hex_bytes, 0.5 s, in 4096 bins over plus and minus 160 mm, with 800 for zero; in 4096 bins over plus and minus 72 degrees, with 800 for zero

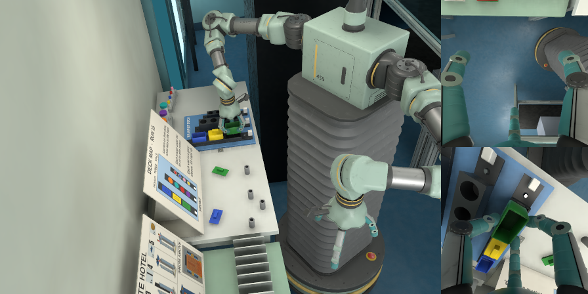R -61 1058 1271, 4 100 9, 8 8 -99, 40, tips 0 -33 147, 22 14 145, -21 13 145. L 218 866 571, 0 100 0, -58 0 82, 142, tips 0 82 147, 71 -41 147, -71 -41 147. Base. Camera 1136, -7 67 74, 99 11 0

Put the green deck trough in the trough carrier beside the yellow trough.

80282081C8167F87E6D32800800800800800800800800800800800800800800800000800800800800800800800800800800800800
